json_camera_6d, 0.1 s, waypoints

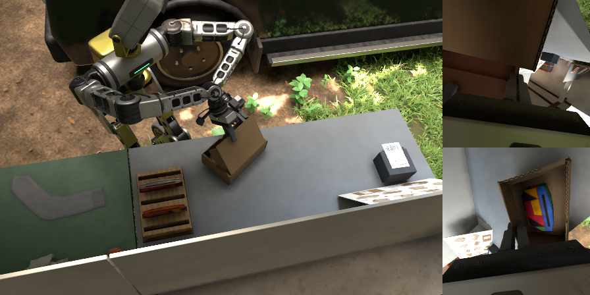R 42 -35 1405, 37 78 51, -60 -21 77, 7. L 112 -98 1515, 71 69 -17, 69 -60 41, 2. Base. Camera 2146, 5 -50 -87
{"right": {"position": [0.042, -0.035, 1.405], "rotation": [-0.706, 0.592, -0.389, -0.602, -0.212, 0.770], "gripper": 0.007}, "left": {"position": [0.112, -0.098, 1.515], "rotation": [-0.175, 0.404, 0.898, 0.686, -0.605, 0.406], "gripper": 0.002}, "base": [0.000, 0.000, 0.000]}

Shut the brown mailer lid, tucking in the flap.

{"right": {"position": [0.042, -0.033, 1.409], "rotation": [-0.707, 0.595, -0.382, -0.599, -0.216, 0.771], "gripper": 0.000}, "left": {"position": [0.111, -0.098, 1.514], "rotation": [-0.191, 0.407, 0.893, 0.690, -0.592, 0.417], "gripper": 0.024}, "base": [0.000, 0.000, 0.000]}
